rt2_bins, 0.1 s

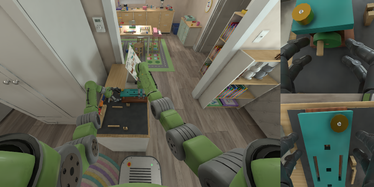R 647 -3 105, -1 2 -100, -100 0 1, 100, tips 18 -58 147, 18 58 147, -18 58 147, -18 -58 147. L 643 201 53, 20 -68 -70, -97 -3 -25, 61, tips 18 38 147, 18 -39 147, -18 -38 146, -18 37 146. Base. Camera 123 -8 750, 62 2 -79, 2 -100 -1

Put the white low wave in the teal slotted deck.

0 125 125 136 130 125 123 52 128 128 128 128 128 128 128 128 128 128 128 128 128 129 128 128 128 128 133 128 128 128 128 128 128 128 128 128 128 128 128 128 128 128
